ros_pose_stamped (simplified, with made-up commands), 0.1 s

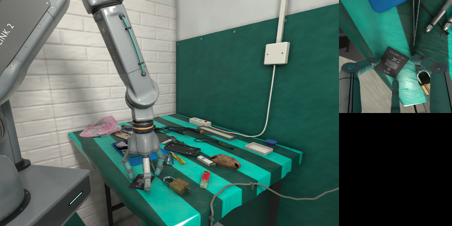R 340 222 768, 0 0 -100, 99 -10 0, 75, tips 0 -45 147, 40 23 147, -40 23 147. Camera 497 -234 1077, -17 96 -22, 99 17 -1
pose: {position: {x: 0.3398, y: 0.2223, z: 0.7679}, orientation: {x: -0.743, y: -0.669, z: 0.000, w: 0.002}}
gripper: {position: 0.0752}
thumb: {thumb_x: 0.0000, thumb_y: -0.0454, thumb_z: 0.1467}
index: {index_x: 0.0395, index_y: 0.0229, index_z: 0.1465}
middle: {middle_x: -0.0396, middle_y: 0.0228, middle_z: 0.1466}

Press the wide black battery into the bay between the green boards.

pose: {position: {x: 0.3398, y: 0.2223, z: 0.7654}, orientation: {x: -0.743, y: -0.669, z: 0.001, w: 0.001}}
gripper: {position: 0.0758}
thumb: {thumb_x: 0.0000, thumb_y: -0.0457, thumb_z: 0.1467}
index: {index_x: 0.0399, index_y: 0.0230, index_z: 0.1466}
middle: {middle_x: -0.0399, middle_y: 0.0229, middle_z: 0.1466}
